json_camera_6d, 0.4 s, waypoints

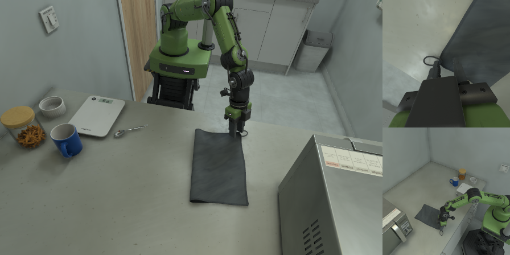R 176 15 894, 5 78 62, -75 44 -49, 33. Camera 684, 6 -69 -72
{"arm": {"position": [0.176, 0.015, 0.894], "rotation": [0.656, 0.443, -0.611, -0.753, 0.442, -0.488], "gripper": 0.033}}

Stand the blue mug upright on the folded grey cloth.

{"arm": {"position": [0.174, -0.020, 0.861], "rotation": [0.652, 0.441, -0.616, -0.756, 0.440, -0.485], "gripper": 0.034}}
